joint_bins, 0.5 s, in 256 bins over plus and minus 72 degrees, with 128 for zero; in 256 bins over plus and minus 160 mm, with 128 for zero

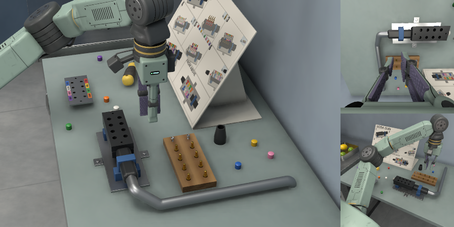R joints -26 113 68 78 69 115 118, 714 -156 195, -1 0 -100, 0 100 0, 18. Torso joints 582. Camera 521 -1103 905, 19 78 -60, 97 -24 0

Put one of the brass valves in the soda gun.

131 120 140 104 144 123 155 37 128
